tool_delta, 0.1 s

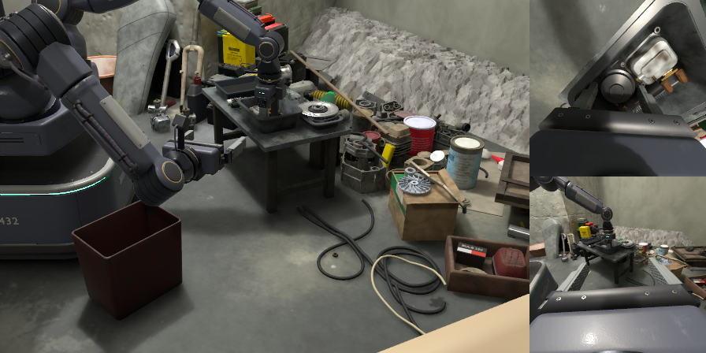R -106 504 1073, 37 7 93, 93 -4 -37, 110. L 10 660 1531, -1 100 0, 39 0 92, 72. Camera 922, 0 48 88, 100 1 0

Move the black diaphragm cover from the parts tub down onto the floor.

R500500500500500500500 L501499505500500500501
